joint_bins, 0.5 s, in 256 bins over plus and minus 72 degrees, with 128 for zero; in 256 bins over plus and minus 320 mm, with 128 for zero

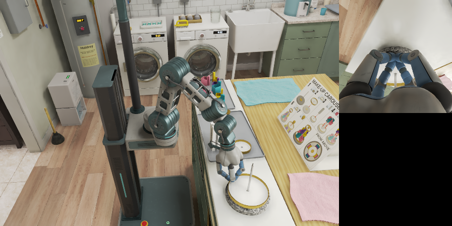R joints 74 -39 8 128 4 32 -33, 388 -374 54, 15 -17 -98, 99 -5 16, 2, tips 0 -11 157, 10 0 156, 0 11 157, -10 0 156. Torso joints 582. Base. Camera 147 -1126 961, -1 81 -59, 100 -3 -5

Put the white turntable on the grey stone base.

128 128 129 130 128 124 128 16 128 115 136 145 129 142 128 146 142 111 129 141 128 128 128 128
